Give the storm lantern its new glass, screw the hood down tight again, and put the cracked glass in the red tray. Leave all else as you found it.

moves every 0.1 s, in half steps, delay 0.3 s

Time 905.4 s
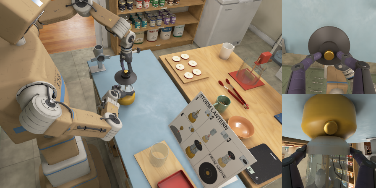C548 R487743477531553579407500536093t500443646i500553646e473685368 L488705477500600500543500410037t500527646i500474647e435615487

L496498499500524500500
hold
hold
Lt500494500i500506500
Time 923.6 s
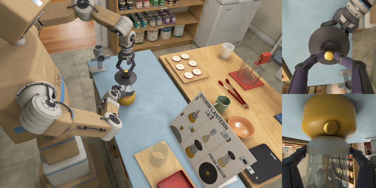C548 R487743477531553579407500536093t500443647i500553646e473684368 L488705478500600500403500474018t500518645i500483645e436620488

L495498497498506500500t500501500i500499500
L495498497498510500500t500503500i500497500
L496500499500528500500t500505500i500496500
L496498499500550500500t500507500i500493500
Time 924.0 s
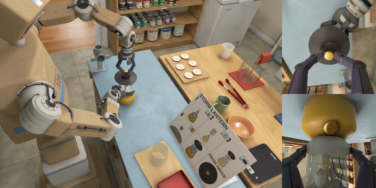C548 R487743477531553579407500536093t500443647i500553646e473684368 L488705478500600500403500475019t500518645i500483645e436620488

L496496499500580498500t500506501i500493501
L496496499500604498500i500495501e497476492
L494498501502614500500
L494498499502618500500e501494492
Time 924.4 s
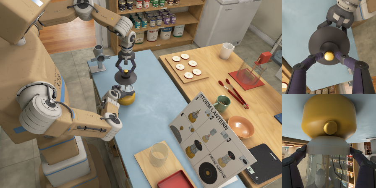C548 R487743477531553579407500536093t500443647i500553646e473685368 L488705477500600500400500504031t500525645i500477646e436619488

L496498499500620500500e503506495
L496498501500620500500e503506495
L496498499500618500500e503508495
L496496499500618500500e503508495
